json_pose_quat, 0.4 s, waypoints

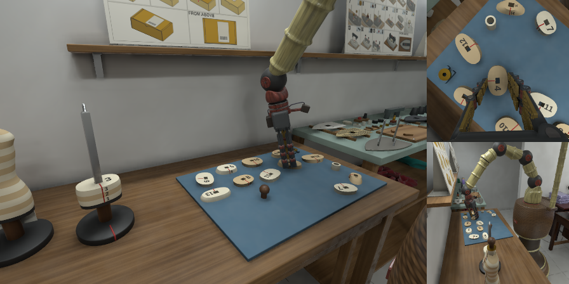R 570 -158 36, -21 -18 -96, -63 77 0, 52. Camera 148 473 355, 76 -55 -34, -58 -81 1
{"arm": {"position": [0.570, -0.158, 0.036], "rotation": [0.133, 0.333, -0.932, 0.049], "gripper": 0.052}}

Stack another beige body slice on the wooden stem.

{"arm": {"position": [0.569, -0.034, 0.134], "rotation": [0.139, 0.124, -0.982, 0.017], "gripper": 0.050}}
